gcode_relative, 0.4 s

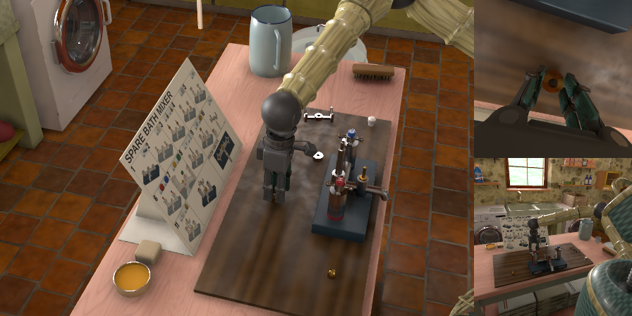R 779 -50 914, 0 0 -100, 24 97 0, 36. Base. Camera 796 1008 1925, 6 -75 -65, -100 -7 0

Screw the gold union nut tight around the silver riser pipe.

G91 G1 X-14.5 Y-2.1 Z78.3 A0.1 B-0.1 C22.0 S0.0
